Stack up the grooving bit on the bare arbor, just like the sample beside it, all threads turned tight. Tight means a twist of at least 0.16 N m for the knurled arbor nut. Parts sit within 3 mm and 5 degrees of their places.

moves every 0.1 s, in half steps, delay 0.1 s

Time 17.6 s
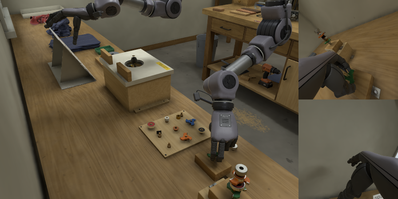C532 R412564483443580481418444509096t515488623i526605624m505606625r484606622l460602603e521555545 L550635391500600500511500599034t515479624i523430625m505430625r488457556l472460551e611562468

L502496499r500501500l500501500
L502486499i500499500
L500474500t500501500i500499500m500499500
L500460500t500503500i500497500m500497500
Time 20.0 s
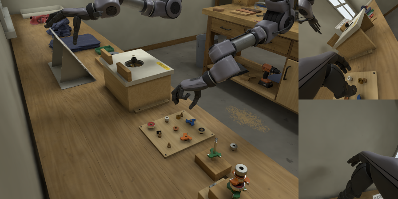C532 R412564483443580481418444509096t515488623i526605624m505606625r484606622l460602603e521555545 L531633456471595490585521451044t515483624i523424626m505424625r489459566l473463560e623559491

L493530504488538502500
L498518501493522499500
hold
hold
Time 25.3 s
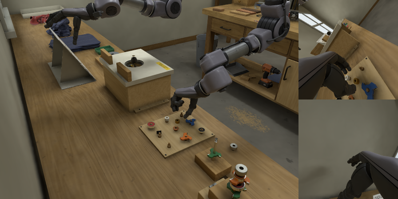C532 R412564483443580481418444509096t515488623i526605624m505606625r484606622l460602603e521555545 L529637450470595488563510423039t515480624i523426626m505426625r489459566l473463560e615562480

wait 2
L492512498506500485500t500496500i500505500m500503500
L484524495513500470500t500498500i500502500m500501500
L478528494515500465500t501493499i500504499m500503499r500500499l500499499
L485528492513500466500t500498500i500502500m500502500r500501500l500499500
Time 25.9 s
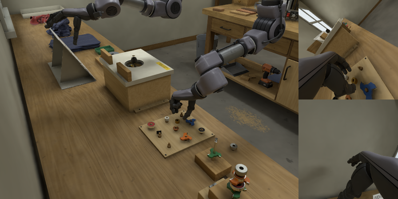C532 R412564483443580481418444509096t515488623i526605624m505606625r484606622l460602603e521555545 L527640449483598494565506424035t515478624i523429626m505428625r489459566l473463560e604563477

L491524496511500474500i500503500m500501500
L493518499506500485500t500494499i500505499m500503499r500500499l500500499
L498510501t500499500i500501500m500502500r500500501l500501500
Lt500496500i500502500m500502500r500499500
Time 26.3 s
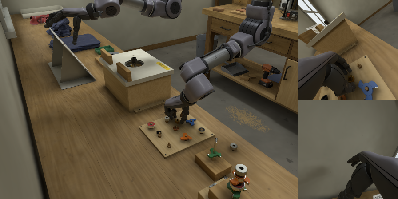C532 R412564483443580481418444509096t515488623i526605624m505606625r484606622l460602603e521555545 L526645449500600500565501424026t515473624i522433625m505431624r489460565l473462559e596563474

Lt500503501i500498501m500500501r500500501l500500501
hold
Li500498500
L500502500
hold
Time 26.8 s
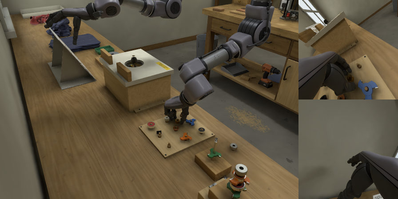C532 R412564483443580481418444509096t515488623i526605624m505606625r484606622l460602603e521555545 L526645449499600500565500424029t515475625i522431626m505431625r489460566l473462560e596563474

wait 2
Lt500496500i500504500m500504500
L501500497499500498500t500494500i499505500m500505500
Li499506500m500505500
Lt500495500i499506500m500505500
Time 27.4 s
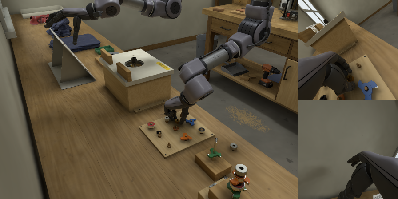C532 R412564483443580481418444509096t515488623i526605624m505606625r484606622l460602603e521555545 L526645449500600500565500424021t515471625i522435626m505435625r489460566l473462560e595563474

Lt500496500i499506500m500505500
Lt500495500i499506500m500505500
Lt500500499i500501500m500505500
Lt500498499i500503499m500501499
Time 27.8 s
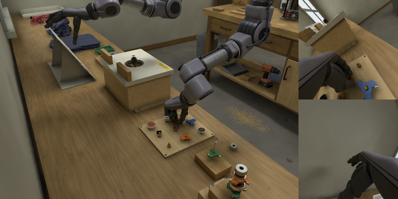C532 R412564483443580481418444509096t515488623i526605624m505606625r484606622l460602603e521555545 L526645448500600500565500424013t515468625i522440626m505440626r489460566l473462560e595563474

Lt501491497i500505498m500503498r500500499l500500499
Lt501485496i499507498m500504498r500500497l500500497
L500498500t501487496
L500486500m500505498r500500497
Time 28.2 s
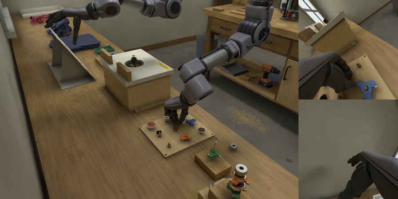C532 R412564483443580481418444509096t515488623i526605624m505606625r484606622l460602603e521555545 L526645449500600500565500424011t515467624i521441626m505440625r489460564l473462558e595563474

L502472499t502489497r500500497l500500498
L503452496502494499500m500506497l500500498
L506436485502488499500r500500497l500500498
L513422466500484500500i499508497r500499497l500500498
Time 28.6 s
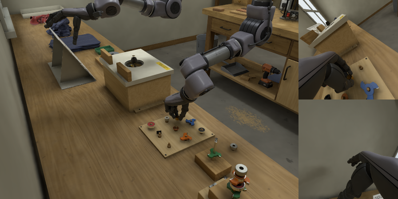C532 R412564483444580481418444509096t515488623i526605624m505606625r484606622l460602603e520555545 L526637448500600500567500426011t515466624i521441626m505440625r489460561l473462555e600563475

L522418445500480500500t502486496m500506497l500499498
L530420429500478500500t502485495i499509497m500507497r500499497l500499498
L532428421500478500500t502484495r500499498l500499498
L535444413502478499500r500499498l500499498
